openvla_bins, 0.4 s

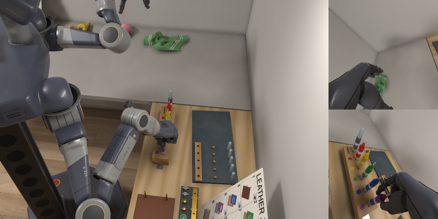R 0 120 1173, 1 69 72, 84 -39 37, 0, tips 4 36 125, 29 56 125, 7 44 70, -10 42 61, -22 41 56. L -126 -423 1325, 0 69 72, -91 29 -28, 96, tips 15 12 123, 21 -106 124, 4 -106 125, -13 -107 122, -28 -104 102. Base. Camera 1041, 0 -69 -72

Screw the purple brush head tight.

128 128 128 128 128 128 0 133 131 128 125 124 127 128 128 128 128 128 128 128 128 128 128 128 128 128 128 128 255 128 128 128 128 128 128 128 128 128 128 128 128 128 128 128 128 128 128
